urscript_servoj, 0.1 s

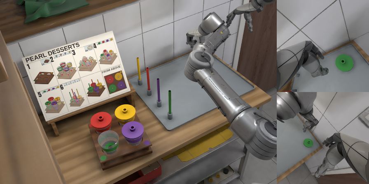R joints 74 68 -41 86 -97 80 -167, 675 -273 246, 0 0 -100, 94 34 0, 104, tips 9 -10 133, 25 112 135, 6 113 135, -11 113 131. L joints 100 18 -85 66 67 -74 80, 792 -87 142, -1 1 -100, -99 -11 1, 22, tips 14 -24 134, 17 -78 135, 7 -47 81, -11 -43 71. Torso joints 577. Base. Camera -228 864 1112, 64 -36 -68, -55 -83 -8
servoj([1.2869, 1.1919, -0.7139, 1.5034, -1.6916, 1.3954, -2.9111]) # right
rq_move(0) # right
set_thumb([0.009, -0.010, 0.133]) # right
set_index([0.025, 0.112, 0.135]) # right
set_middle([0.006, 0.113, 0.135]) # right
set_ring([-0.011, 0.113, 0.131]) # right
servoj([1.7383, 0.3184, -1.4811, 1.1550, 1.1740, -1.2966, 1.3949]) # left
rq_move(200) # left
set_thumb([0.014, -0.024, 0.134]) # left
set_index([0.017, -0.078, 0.135]) # left
set_middle([0.007, -0.047, 0.081]) # left
set_ring([-0.011, -0.043, 0.071]) # left
set_torso([0.577])
set_base([0.000, 0.000, 0.0000])

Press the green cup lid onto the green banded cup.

servoj([1.2887, 1.1909, -0.7139, 1.5026, -1.6912, 1.3967, -2.9106]) # right
servoj([1.7236, 0.1814, -1.5110, 0.9615, 1.1736, -1.1910, 1.3054]) # left
rq_move(199) # left
set_thumb([0.014, -0.023, 0.134]) # left
set_base([0.000, 0.000, 0.0004])
